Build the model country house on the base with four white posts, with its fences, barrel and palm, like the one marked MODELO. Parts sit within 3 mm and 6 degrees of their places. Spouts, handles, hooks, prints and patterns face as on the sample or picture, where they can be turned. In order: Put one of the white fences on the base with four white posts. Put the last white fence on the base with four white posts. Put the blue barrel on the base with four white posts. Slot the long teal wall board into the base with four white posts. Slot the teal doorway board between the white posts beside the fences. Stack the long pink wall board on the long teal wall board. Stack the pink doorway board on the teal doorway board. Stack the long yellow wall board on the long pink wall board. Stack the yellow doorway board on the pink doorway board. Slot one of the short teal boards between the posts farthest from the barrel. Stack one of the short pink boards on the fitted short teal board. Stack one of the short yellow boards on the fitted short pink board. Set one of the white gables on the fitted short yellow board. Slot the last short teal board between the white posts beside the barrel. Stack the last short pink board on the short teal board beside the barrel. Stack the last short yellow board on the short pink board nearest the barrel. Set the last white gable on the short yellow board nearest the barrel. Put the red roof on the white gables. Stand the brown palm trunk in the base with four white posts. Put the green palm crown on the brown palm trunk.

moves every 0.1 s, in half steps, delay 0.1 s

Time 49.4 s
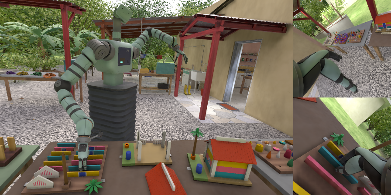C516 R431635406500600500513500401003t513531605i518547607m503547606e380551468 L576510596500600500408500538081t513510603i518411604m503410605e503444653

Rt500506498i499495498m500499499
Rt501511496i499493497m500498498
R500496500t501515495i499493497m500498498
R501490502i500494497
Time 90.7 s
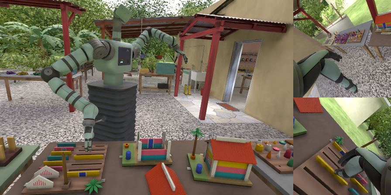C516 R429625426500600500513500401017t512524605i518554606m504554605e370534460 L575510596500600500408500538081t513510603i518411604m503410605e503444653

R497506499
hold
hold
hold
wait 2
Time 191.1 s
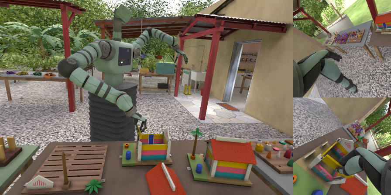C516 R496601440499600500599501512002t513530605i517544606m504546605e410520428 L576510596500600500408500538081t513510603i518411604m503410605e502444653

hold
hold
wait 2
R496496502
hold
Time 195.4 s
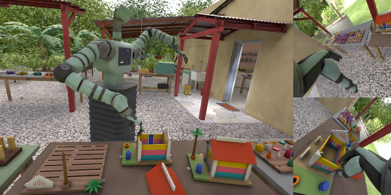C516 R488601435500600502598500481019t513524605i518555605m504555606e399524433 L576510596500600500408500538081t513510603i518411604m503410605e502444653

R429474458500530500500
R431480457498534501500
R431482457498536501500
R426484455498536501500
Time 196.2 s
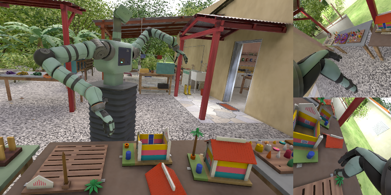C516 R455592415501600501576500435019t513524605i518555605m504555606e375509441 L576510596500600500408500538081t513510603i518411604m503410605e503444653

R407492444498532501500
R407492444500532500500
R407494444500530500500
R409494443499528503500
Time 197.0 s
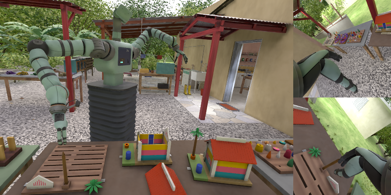C516 R413590389501600501534500406019t513524605i518555605m504555606e363501451 L575510596500600500408500538081t513510603i518411604m503410605e503444653

R437534461498534501500
R447550468499524503500
R458562476499512503500
R472574482
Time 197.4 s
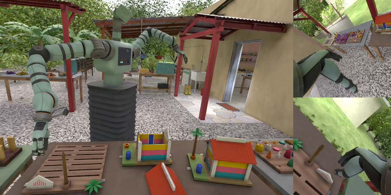C516 R399600380500600500513500401019t513524605i518555605m504555606e365511451 L575510596500600500408500538081t513510603i518411604m503410605e503444653

R483578488
R491566495500500500500
R498546501
R501522502
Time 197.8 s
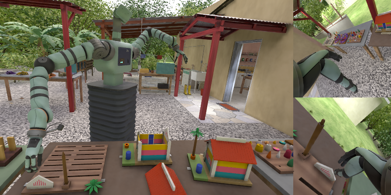C516 R396616378500600500512500401019t513524605i518555605m504555606e370523450 L575510596500600500408500538081t513510603i518411604m503410605e502444653

hold
hold
hold
hold
R503516501
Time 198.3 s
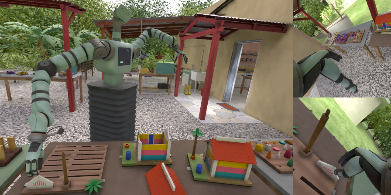C516 R396618378500600500512500401019t513524605i518555605m504555606e371524451 L575510596500600500408500538081t513510603i518411604m503410605e503444653

R503532501t500505499i500498500m500496499
R503536501t500507499i500495500m500494499
R501532502
R500518500t500505500i500495500m500495500
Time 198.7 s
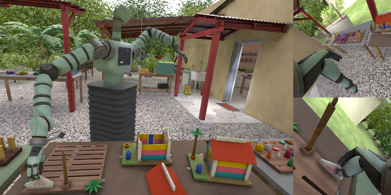C516 R396625378500600500512500401011t513528604i518552605m504550605e375530450 L575510596500600500408500538081t513510603i518411604m503410605e503444653

R500506500t500503500i500495500m500496500
Rt500503500i500495500m500496500
Rt500499500i500495500m500501500
Rt500501500i500497500m500499500
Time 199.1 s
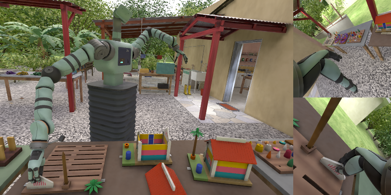C516 R396627378500600500512500401004t513531605i518547606m504547605e376531450 L575510596500600500408500538081t513510603i518411604m503410605e503444653

Rt501506498i499497498m500498499
Rt501511497i499496498m500497499
Rt501513495i499494497m500497498
R501494502t501511496
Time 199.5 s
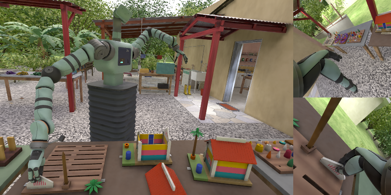C516 R396627378500600500512500401002t513531604i518546605m503547605e376531450 L575510596500600500408500538081t513510603i518411604m503410605e503444653

R501488502i500493497m500496498
R501472502
R501452502500496500500
R504432503500486500500
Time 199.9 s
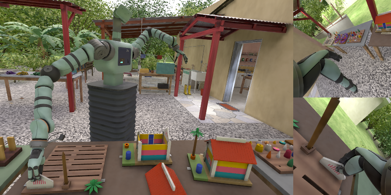C516 R396623378500600500513500401002t512532604i518546605m503547605e373527451 L575510596500600500408500538081t513510603i518411604m503410605e503444653

R509418505500476500500
R519416513500468500500
R532420520500464500500
R544428528502464499500
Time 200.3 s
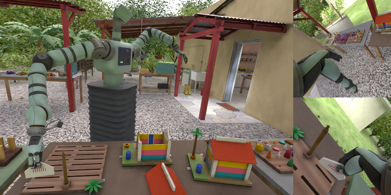C516 R398608379500600500528500404002t512532604i518546605m503547605e368513448 L575510596500600500408500538081t513510603i518411604m503410605e503444653

R555438536502464499500
R566448542500464500500
R576456548500466500500
R582466552502468499500
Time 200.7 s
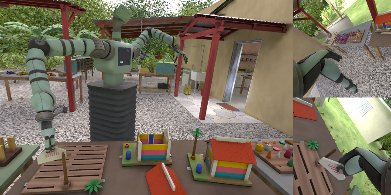C516 R412594388499600500556500417002t512532604i518546605m503547605e368495446 L575510596500600500408500538081t513510603i518411604m503410605e503444653

R585476553502470499500
R586478555502474499500
R587478554502474499500e517494485
R587480554500474500500e526494479
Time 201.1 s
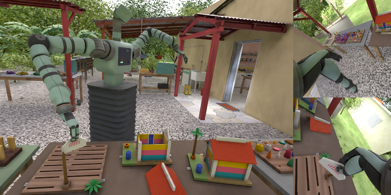C516 R430589400499600500572501431002t512532604i518546605m503547605e370493443 L575510596500600500408500538081t513510603i518411604m503410605e503444653

R586482555500474500500e534490473
R586482555502472499500e541490470
R586482555502470499500
R587484554502468499500
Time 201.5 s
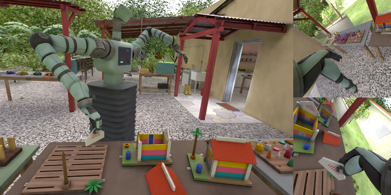C516 R450585412499600500585501448002t512532604i518546605m503547605e379492437 L575510596500600500408500538081t513510603i518411604m503410605e503444653

R585484553502466499500
R579486551502464499500
R575488546500464500500
R569490543500466500500
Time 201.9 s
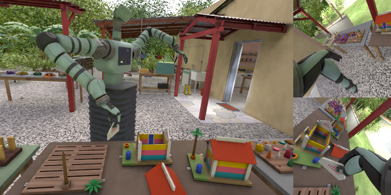C516 R466583422499600500595501468002t512532604i518546605m503547605e388492432 L576510596500600500408500538081t513510603i518411604m503410605e503444653

R564494541502466499500
R567498544502470499500
R573504547502474499500
R571514546502472499500
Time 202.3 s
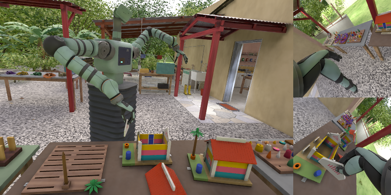C516 R481583431498600500600502493002t512532604i518546605m503547605e398497427 L576510596500600500408500538081t513510603i518411604m503410605e503444653

R564526541500470500500
R542534529500480500500
R520534515
R505520506
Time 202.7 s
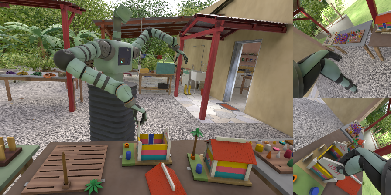C516 R495590440498600500599502512002t512532604i518546605m503547605e409513426 L576510596500600500408500538081t513510603i518411604m503410605e503444653

hold
hold
hold
R498500501500502496500
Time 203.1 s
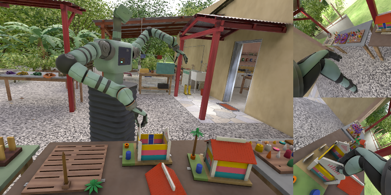C516 R495592440498600500599502512002t512532604i518546605m503547605e409514427 L576510596500600500408500538081t513510603i518411604m503410605e503444653

R498506501500502491500
R500510500
R498512501
R498510501
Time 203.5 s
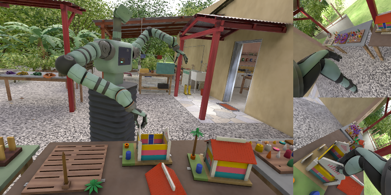C516 R496594440502600500599498511002t512532604i518546605m503547605e408516427 L576510596500600500408500538081t513510603i518411604m503410605e503444653

R498508501
R498504501
hold
hold
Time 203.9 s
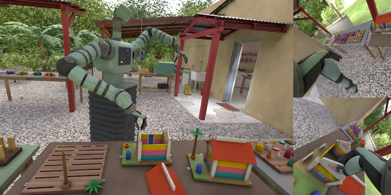C516 R496596440502600500599498511002t512532604i518546605m503547605e408517428 L576510596500600500408500538081t513510603i518411604m503410605e503444653

hold
R498508501
R498520501500502500500t501508498i499495499
Rt500503499i500498499m500499499
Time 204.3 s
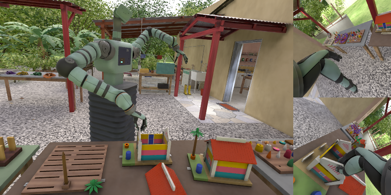C516 R496598440502600500599498511002t512532604i518546605m503547605e408518428 L576510596500600500408500538081t513510603i518411604m503410605e503444653

Rt500499500i500501500m500501500
R498496501t500499500m500502500
Rt500498500i500502500m500502500
Rt500498500i500502500m500503500
Rt500494500i500506500m500506500
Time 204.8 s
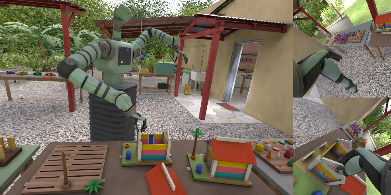C516 R496599440502600500599498510006t512530604i518548605m503549605e408520429 L576510596500600500408500538081t513510603i518411604m503410605e503444653

Rt500495500i500506500
hold
hold
R498480501
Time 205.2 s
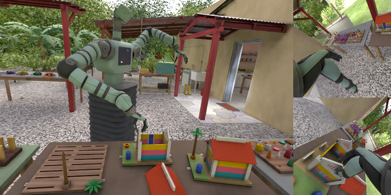C516 R496599440502600500599498510017t512525604i518554605m503554605e408520429 L576510596500600500408500538081t513510603i518411604m503410605e503444653

R498456501t500499500i499501500m500501500
R504444494500498500500t500498500i499502500m500502500
R511444481500496500500
R522442463500496500500
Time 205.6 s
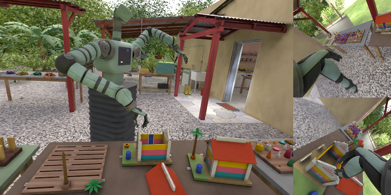C516 R497589438502600500599498512020t512523604i517556605m503556605e409511426 L576510596500600500408500538081t513510603i518411604m503410605e503444653

R533438444500496500500e521462488
R540438435500496500500e529478491
R543438431500494500500e528488493
R541438432501494502500
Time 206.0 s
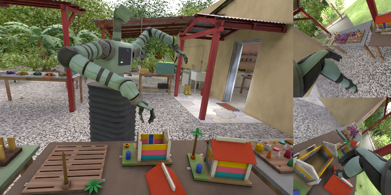C516 R504578426502600500599498515021t512523604i517556605m503556605e413506424 L576510596500600500408500538081t513510603i518411604m503410605e503444653

R542438434
R541440432500496500500
R543440431
R543442431498496501500
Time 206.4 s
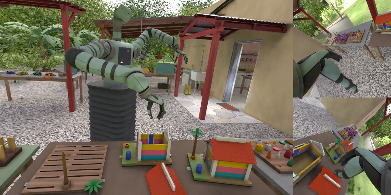C516 R515563408501600501598499519021t512523604i517556605m503556605e424506423 L576510596500600500408500538081t513510603i518411604m503410605e502444653

R544444428498496501500
R542456434
R537476443498496501500
R525500459
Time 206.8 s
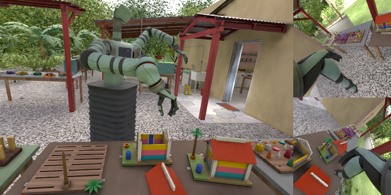C516 R524554393500600501597500522021t512523604i517556605m503556605e442507425 L576510596500600500408500538081t513510603i518411604m503410605e502444653

R513520481
R503520492
R497508499
hold
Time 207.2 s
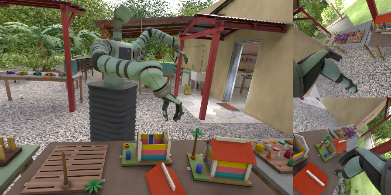C516 R527558390500600501597500523021t512523604i517556605m503556605e447509427 L576510596500600500408500538081t513510603i518411604m503410605e502444654

hold
hold
R499502503 L499502503
R498510501e503520501 L498510501e504512498
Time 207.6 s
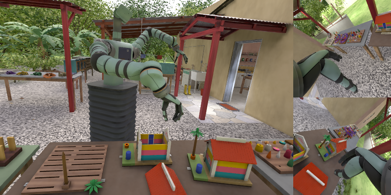C516 R526559390500600500597500522021t512523604i517556605m503556605e447509427 L576510596500600500408500538081t513510603i518411604m503410605e502444654

R498520501e503536501 L498522501e504526500
R499532503e502548499 L498532501e504538500
R498538501e501552497 L498538501e504542500
R498546501e502556499 L499546503e507546501
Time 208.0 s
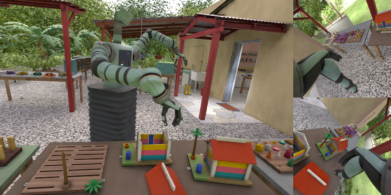C516 R526565390500600500597500522021t512523604i517556605m503556605e447516427 L576517596500600500408500538081t513510603i518411604m503410605e503449654

R498542501e501550497 L499542503e507544501
R498534501e500544496 L498536501e505542502
R499532503e500544496 L498534501e505544502
R498538501e500546496 L497538504501500502500e506546504
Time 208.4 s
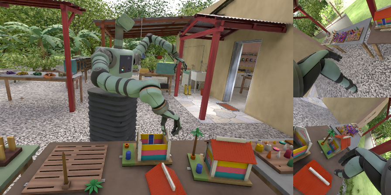C516 R527576390500600500597500522021t512523604i517556605m503556605e447530426 L576528596500600500408500538081t513510603i518411604m503410605e504461655

R498536501e500546496 L497536504e506546504
R499532503e499544494 L498532501e504544505
R499534503e499544494 L498536501e506546504
R496536502e499544494 L498536501e506546504
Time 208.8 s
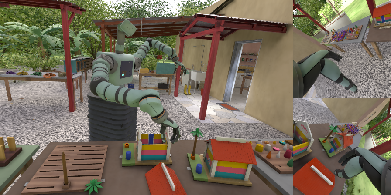C516 R527585390500600500597500522021t512523604i517556605m503556605e446540425 L576537596499600500408499539081t513510603i518411604m503410605e505472656

R496534502501500502500e499544494 L499532503e504544505
R498534501e501544493 L499534503e504546505
R499538503e499548494 L496540502e506550504
R499538503e497548493 L496540502e506548504
